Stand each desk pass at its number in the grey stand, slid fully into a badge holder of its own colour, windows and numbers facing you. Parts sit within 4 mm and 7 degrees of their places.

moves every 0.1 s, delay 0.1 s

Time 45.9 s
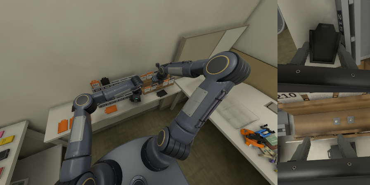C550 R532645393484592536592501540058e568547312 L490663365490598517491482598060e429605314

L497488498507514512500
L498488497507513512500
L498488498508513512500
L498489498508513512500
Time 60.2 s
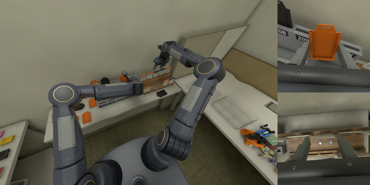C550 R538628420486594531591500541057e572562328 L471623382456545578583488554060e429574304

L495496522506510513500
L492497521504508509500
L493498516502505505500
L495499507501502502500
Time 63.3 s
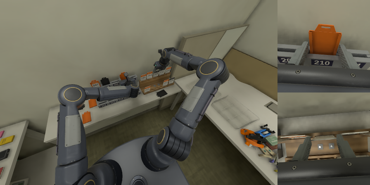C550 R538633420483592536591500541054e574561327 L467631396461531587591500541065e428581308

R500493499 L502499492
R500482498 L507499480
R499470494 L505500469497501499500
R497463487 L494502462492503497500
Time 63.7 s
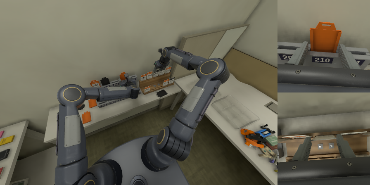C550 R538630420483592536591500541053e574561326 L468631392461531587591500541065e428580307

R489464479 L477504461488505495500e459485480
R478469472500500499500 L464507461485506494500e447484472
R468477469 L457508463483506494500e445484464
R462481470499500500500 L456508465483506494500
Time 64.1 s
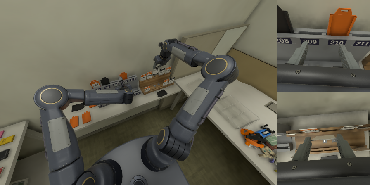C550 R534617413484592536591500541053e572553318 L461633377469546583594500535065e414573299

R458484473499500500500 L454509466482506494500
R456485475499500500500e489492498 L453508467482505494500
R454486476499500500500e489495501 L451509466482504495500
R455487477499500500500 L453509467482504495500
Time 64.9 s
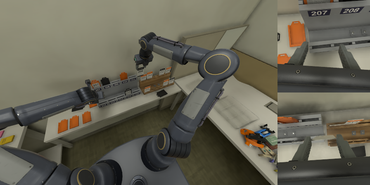C550 R499605393485593534591500541053e562546315 L423640350488584552597499523065e384563262

R452489482500500500500 L452510468481499496500e485508476
R453489484499500500500 L453509468482498496500e487509481
R453489485 L453510468482497496500e489510485
R452490484 L452511468481496496500e489512490
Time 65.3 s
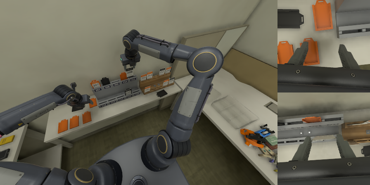C550 R479600386485593533591500541053e552546320 L403644336494596529597499525065e378566250

R452491485500500499500 L453511469482495496500e490513495
R452491486 L453511469482494495500e491514497
R451492487499500500500 L453512469482494495500e491516501
R452492489 L455512470483494495500e491518504
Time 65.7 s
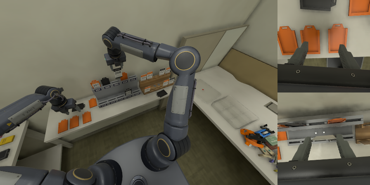C550 R456596379486594533591499541053e533550327 L381650322501600500595499533065e373572246

R453496493 L457515472483493495500
R456501498500500500500 L459521473483493494500
R465507505 L469524480487494495500
R479512511 L483526488492496498500
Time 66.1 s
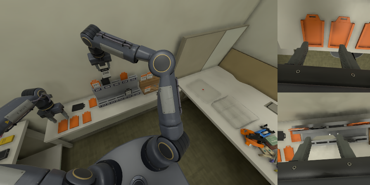C550 R437595376486594531591500541053e515556329 L363657310512597477591499541065e370582249

R492512511 L496520496496498500500
L501510499
R501501501
hold
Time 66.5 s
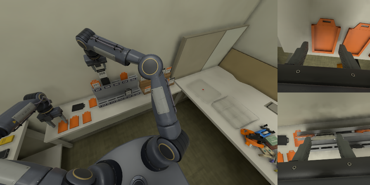C550 R433599380486594532591500540053e512558330 L361664308514595472590500544065e369585251

hold
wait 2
R503499500 L502499501
R504499500
hold
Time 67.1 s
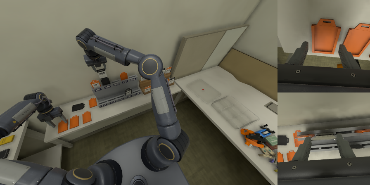C550 R433599380486594532591500541053e512558330 L361664309514595472590500544065e369585252

hold
hold
R501501500500499500500 L501502499
R501503501 L502506499
R501505501 L502508499500501500500
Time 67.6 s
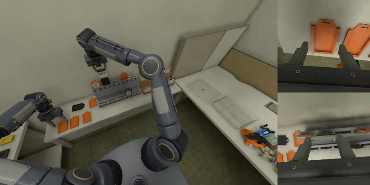C550 R433599380486594532591500541053e512558330 L361665309513595472590500544065e369585252

R501508500 L501507499
R502513499 L501506499
R502518498 L501504499
R502525499 L501503500
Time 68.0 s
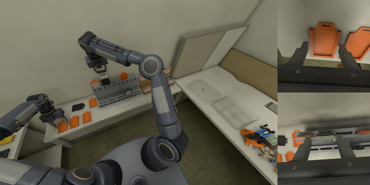C550 R433604381486594532591500541053e514559331 L361668308513595472590500543065e368587252

R502529499e505507509 L501502500
R502530499 L501502500
R502527499
R502520499 L501500499
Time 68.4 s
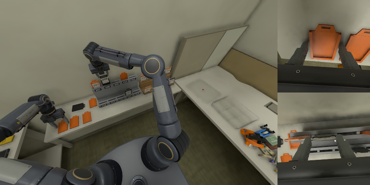C550 R433616380486594532591500541053e515561334 L361670308513595472590500543065e368588252

R501512499
R501505499
hold
hold
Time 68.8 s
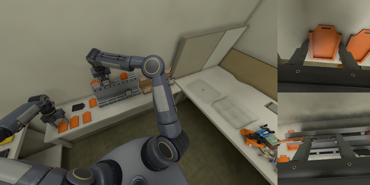C550 R433621380486594532591500541053e515562334 L361670308513595472590500543065e368588252

R502499500500500500510 L502499500501500500491
R502499500500500500504
hold
R501499499
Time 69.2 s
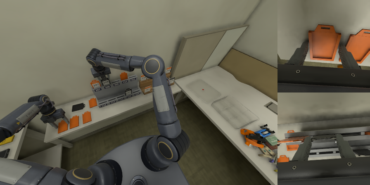C550 R434621380486594532591500541056e516562335 L361670308513595473590500543062e368588252

hold
hold
R501498499 L501497499
R501491499 L501487499502500501494
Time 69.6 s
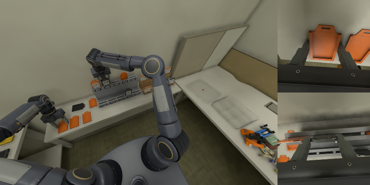C550 R433621380486594532591500541057e515562334 L361670308513595473590500543060e368588252

R502483499 L504476500505500503500
R505475500 L513471504510500505500
R510473502 L524473509514500506500
R519478506 L533479514516500507500e508475479
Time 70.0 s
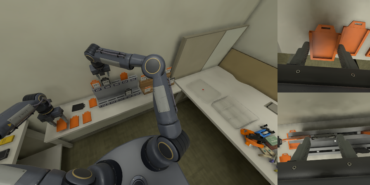C550 R434614380486594532591500541057e516560333 L364661310508598482590500543060e369581247

R529487509 L539485516517500508500e509478483
R535495512 L540490516517500508500e510480488
R539498513 L541491516518500507500e511480491
R540500513 L541492517518500507500e512481496
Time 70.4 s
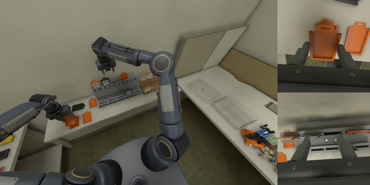C550 R448609386486594532591500541057e527556333 L381655317495599509590500543060e375569239

R540501512 L540493517517500507500e513482502
R541503513 L541494517517501508500e513483507
R541503513 L541494517518501508500e513485512
R540504513 L541494517518500508500e512489517
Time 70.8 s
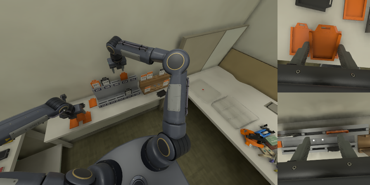C550 R462610391486594532591500541057e536555332 L396653324486594530591500542060e379563240

R539504513 L540494516517500507500e509495523
R540505513e526501498 L540495517517500507500e506503531
R539505512 L539495518517500507500e503511538
R539506512 L539495518518500508500e504518546
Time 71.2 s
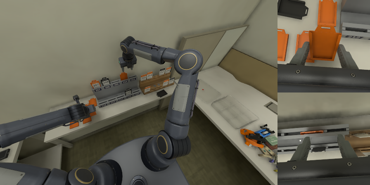C550 R478613397486594532591500541057e547554330 L412652332476582552591500542060e383560250

R538505512 L539495518518500508500e508521552
R538507513 L539495519518500507500e514524557
R540509513 L540495520518500507500e521527561
R538510512 L538495520517500508500
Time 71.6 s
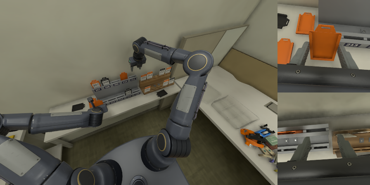C550 R494615402486594532591500541057e556554328 L428650340468563570591499542060e386568270

R536513511 L537495522517500508500
R529518509 L533495526518500508500
R521522506 L526496528517500507500
R511522502 L512497527512500505500
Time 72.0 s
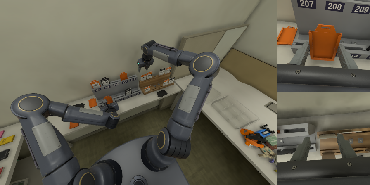C550 R508623407486594531591500541057e563556327 L443648351461538584591500542060e402581297

R504519500 L499498524507500503500
R499510498500500500500 L494499515504500502500
hold
R500499499
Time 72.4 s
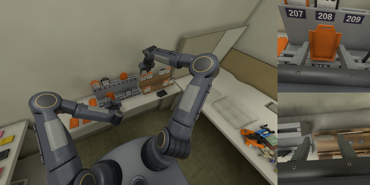C550 R509629408486594531591500541057e564557328 L443648359460530587591500542060e404583299

hold
hold
hold
R499498498 L499499498
R498498498
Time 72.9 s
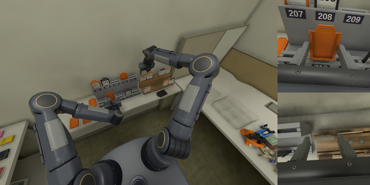C550 R509629408486594531591500541057e564557328 L443648358460530587591500542060e404583299

L499500498
hold
hold
hold
R500502497502500501500 L497501504500501500500
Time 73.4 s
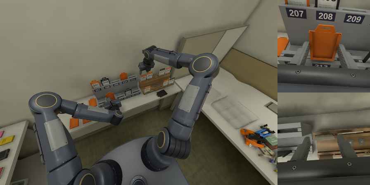C550 R508629408486594531591500541057e564557328 L443648358460531587591500542060e404583299

R500505496504500502500 L494504509
R500506496504501502500 L495507507
R500506497503500501500 L499510502
R499505498 L500514499
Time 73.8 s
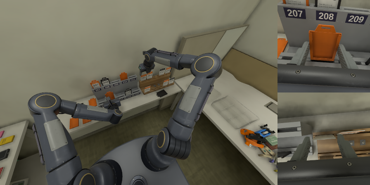C550 R509631407484592535591500541057e565556326 L441650361461531587591500541060e403585299

R499505499 L500516499
R499504499 L500514499
R500503499 L500509499
R500502499 L500505498
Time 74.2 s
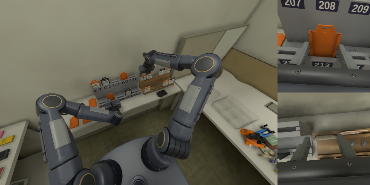C550 R508633407484592536591500541057e565556327 L441656361461531587591500541060e404590301

hold
R499499499
hold
R499499499500500500492 L500499499500500500510
R500499498 L500499499500500500505
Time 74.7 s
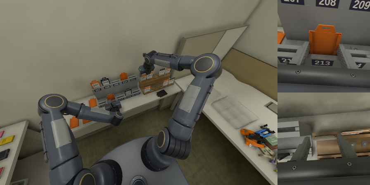C550 R508634407484592536591500541057e565557327 L441657361461531587591500541060e404591302

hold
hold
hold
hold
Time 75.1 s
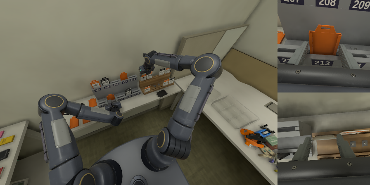C550 R508634407484592536591500541054e565557327 L441657361461531587591500541065e404590302

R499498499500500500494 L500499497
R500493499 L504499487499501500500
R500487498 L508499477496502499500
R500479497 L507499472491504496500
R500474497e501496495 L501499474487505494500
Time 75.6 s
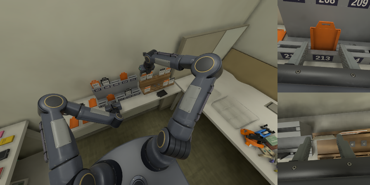C550 R509631407484592536591500541053e565556326 L443657356462533587592500540065e404590301

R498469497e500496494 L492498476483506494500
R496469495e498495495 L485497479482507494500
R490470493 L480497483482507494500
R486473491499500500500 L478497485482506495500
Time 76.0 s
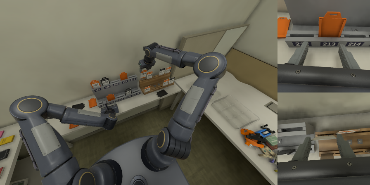C550 R507618405483592536591500541054e565552323 L440656346475557578595500531065e391576284

R482476490 L477498486482505495500
R479477489 L476497486482504495500
R478478488500501499500 L476497487481503495500
R478480488499500499500 L476497488481503495500
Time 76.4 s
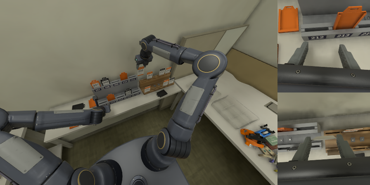C550 R500608401484592535591501541053e561550322 L430656340484577562597500524065e388563267

R477481488 L476497488481502495500e499486475
R476482488499500500500 L475497488481500496500e495496483
R475482488 L475498488481499496500
R476483488499500500500 L476499488481499496500
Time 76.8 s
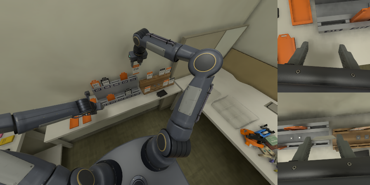C550 R490601397485593534591500541053e555549323 L420654336491591540597500523065e386559258

R475484488 L476499487481497496500
R474486488499500500500 L477499488481496495500
R472487489 L477500488481496495500
R473490491 L476501489481495495500
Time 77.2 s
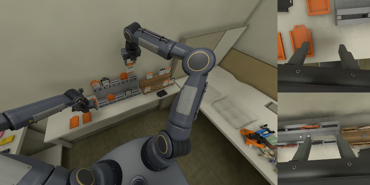C550 R481595393485593533591501541053e550549324 L411654332495598517596500526065e384562258

R476497495500500499500 L477503489482494495500
R480503500e484509512 L478506490482493495500
R486510505499500500500 L482511491483493494500
R491513509 L486516493484493494500
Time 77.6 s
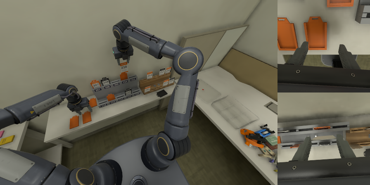C550 R470594391486594532591500541053e542552329 L401656327505599488594500535065e380571264

R494512509 L493519496487494496500
R496509507 L497520498490496497500
R499505504 L500512499
L501504499
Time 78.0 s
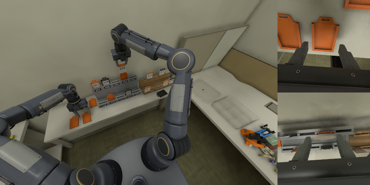C550 R467599394486594531591500541053e540554331 L398664325513595472591500542065e379579270

hold
hold
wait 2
R501499499
R502499500 L501499500
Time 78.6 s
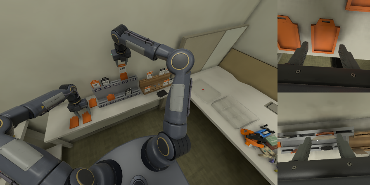C550 R467599395486594532591500541053e540554331 L398664326513595472591500542065e379579270

hold
hold
hold
R500502500501500500500 L500504499500499500500
R500504501502499500500 L501508499
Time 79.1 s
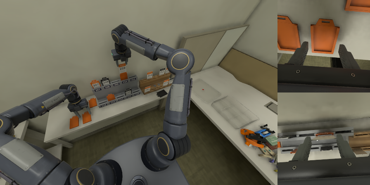C550 R468599395486594532591500541053e540554331 L398664326513595472591500542065e379579270

R500506501 L501509499
R501508500 L501508499
R501513499 L500506499
R501519498 L500505499
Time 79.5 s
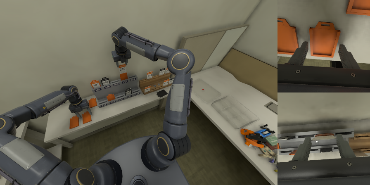C550 R467603396485593533591500542053e541554331 L398668326513595472590500543065e378581271

R501525499 L501503499
R501529499 L501503499
R501529499
R501527499 L500501499
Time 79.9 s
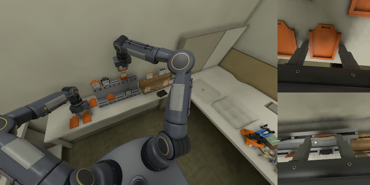C550 R467614395485593533591500541053e542556333 L398670326513595472590500543065e378582271

R501521499
R500513499
R501505499 L501500500
hold
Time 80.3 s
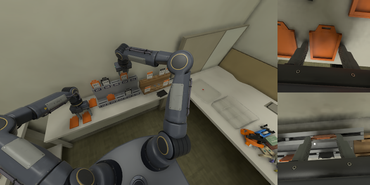C550 R467621395485593533591500541053e542557334 L398670325513595472590500543065e378582271

hold
hold
R501499499500500500510 L501499499500500500491
R500499499500500500504
Re501503503
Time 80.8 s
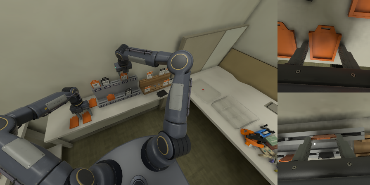C550 R467621395485593533591500541053e542557334 L398670326513595472590500543060e378582272

hold
hold
L500499499500500500494
R501493499 L500493499501500501500
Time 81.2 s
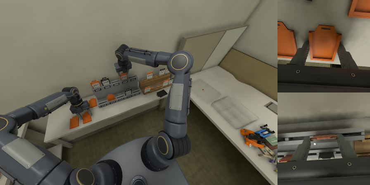C550 R467622395485593533591500542057e542558334 L398671326513595472590500543060e378582272

R501482499 L501481500503500501500
R506474500 L510472502507500503500e503482488
R514473503 L522472506511500505500
R526478508 L535477511515500507500
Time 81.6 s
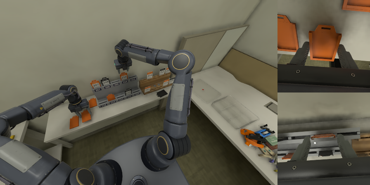C550 R470613396485593533591500542057e544555332 L402661327509598481590500543060e380575267

R538486514 L543483514517500507500
R547494517 L547488515517500507500
R549498517 L547491516517500507500
R549500516e525502496 L548492517518500508500
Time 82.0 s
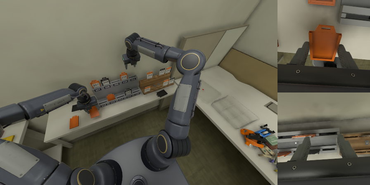C550 R487609403485593533591500542057e553554329 L420656334498600504590500543060e387565268

R549502516e524504497 L548492517518500508500
R549503516e521505497 L548493517518501508500
R549503517e518505497 L548494517518501507500
R548503516e517506499 L547494517518500507500e533495526
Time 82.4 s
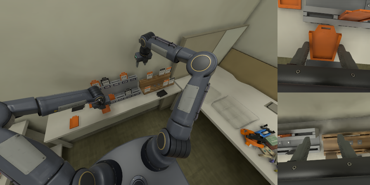C550 R504610409485593533591500542057e560555328 L437653340487596527591500542060e396560274

R548503516 L546494518517500507500
R548504516499501500500 L547495519518500508500
R547504516 L545495518518500508500
R548505516 L546495519518500508500
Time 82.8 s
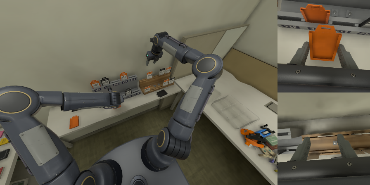C550 R526612418485594532591501541057e568558327 L459651349476582552591500542060e416559288

R548505516 L546494520518500507500
R547505516500500499500 L545494521518500507500e551515526
R547506516 L544495522518500508500
R547508516e510521512 L543496524518500508500
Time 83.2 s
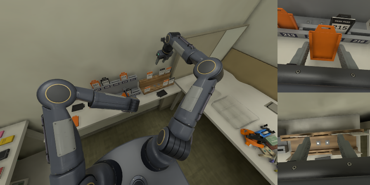C550 R544615424485594532591500541057e571562329 L475650358469566568591500542060e432562297

R547509515e509524513 L542495525518500508500
R545513515e507525514 L538495529518500508500
R537517513 L530495534517501507500
R527521509 L517496535514501506500
